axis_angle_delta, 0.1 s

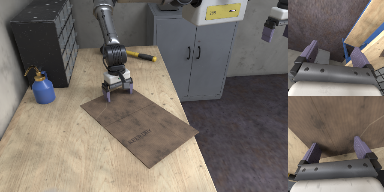R 337 -647 19, 0 0 -100, 26 -97 0, 94. L 504 -60 252, 0 0 -100, 0 -100 0, 94. Base. Camera 1137 -830 573, -77 29 -57, 34 94 0

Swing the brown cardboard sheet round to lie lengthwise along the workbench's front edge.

right position: 0.2 0.3 -0.7; rotation: 0.00 0.00 -1.00 1.0
